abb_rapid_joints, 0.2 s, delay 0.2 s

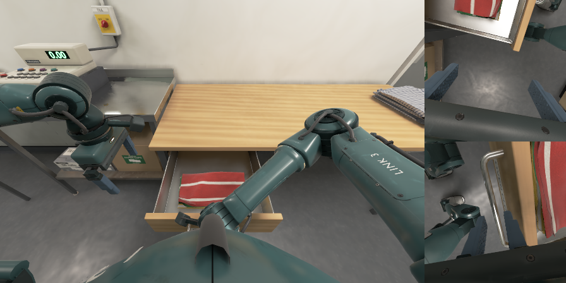R joints 84 8 -117 128 -122 78 38, 246 -9 779, 19 1 -98, 98 -1 19, 28. L joints 110 65 -102 130 -81 87 -26, 347 235 964, 4 -3 -100, -100 0 -4, 110. Torso joints 350. Base. Head 0 43. Camera 112 0 1283, 73 0 -68, 0 -100 0
T_ROB_R: MoveAbsJ [83.7,7.6,-117.3,127.8,-122.2,78.3,38.0], vmax, fine, tool0;
T_ROB_R: g_MoveTo 27.6;
T_ROB_L: MoveAbsJ [110.0,65.2,-102.1,130.1,-80.8,86.8,-26.0], vmax, fine, tool0;
T_ROB_L: g_MoveTo 109.6;
Set_torso [349.7];
Set_base [0.0,0.0,0.0];
Set_head [0.1,43.1];

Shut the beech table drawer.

T_ROB_R: MoveAbsJ [83.2,7.8,-117.8,127.3,-122.9,77.8,37.6], vmax, fine, tool0;
T_ROB_L: MoveAbsJ [110.2,65.3,-102.0,129.9,-80.5,87.2,-26.2], vmax, fine, tool0;
Set_base [0.1,0.0,0.0];
